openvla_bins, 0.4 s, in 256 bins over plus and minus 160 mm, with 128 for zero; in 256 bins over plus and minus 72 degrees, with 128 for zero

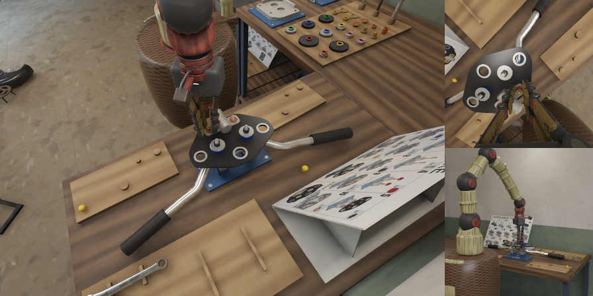R -35 -54 568, 7 57 82, -97 -14 18, 18. Camera 1422, -7 -57 -82

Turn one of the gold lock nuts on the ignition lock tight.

126 128 128 130 144 151 16
